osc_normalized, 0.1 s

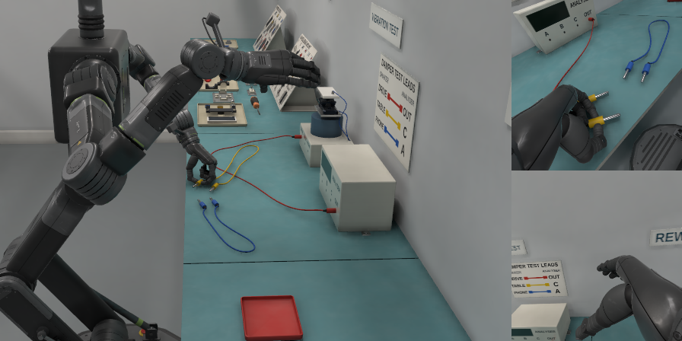R 452 -378 484, 49 63 -61, 87 -29 39, 96, tips 15 -12 123, 21 106 124, 4 106 125, -13 107 122, -28 104 102. L 270 184 0, -15 -34 -93, -91 41 0, 1, tips 18 -34 106, 19 -57 108, 7 -43 69, -10 -40 61, -21 -40 55. Base. Camera 245 -1728 823, 10 92 -37, 100 -10 2

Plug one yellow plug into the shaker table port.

[0.000, 0.000, 0.000, 0.000, 0.000, 0.000, -1.00, 0.000, 0.000, 0.000, 0.000, 0.000, 0.000, 0.000, 0.000, 0.000, 0.000, 0.000, 0.000, 0.000, 0.000, 0.000, 0.000, 0.000, 0.073, 0.000, 0.000, 0.000, 1.00, 0.000, 0.000, 0.000, 0.000, 0.000, 0.000, 0.000, 0.000, -0.007, 0.000, 0.000, 0.000, 0.000, 0.000, 0.000, 0.000, 0.000, 0.000]
